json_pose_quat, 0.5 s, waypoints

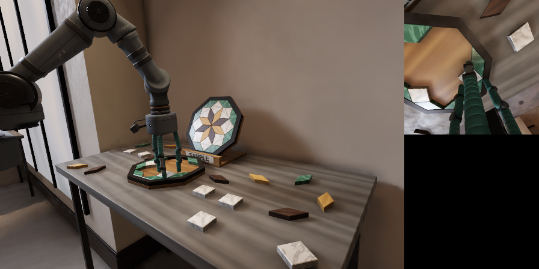R 514 -227 41, 1 -1 -100, 13 -99 1, 66. Base. Camera 76 -834 317, 70 68 -21, 69 -72 -6
{"arm": {"position": [0.514, -0.227, 0.041], "rotation": [0.003, 0.998, 0.064, 0.005], "gripper": 0.066}, "base": [0.000, 0.000, 0.000]}

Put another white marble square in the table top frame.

{"arm": {"position": [0.515, -0.264, 0.064], "rotation": [0.005, 0.998, 0.060, 0.002], "gripper": 0.071}}
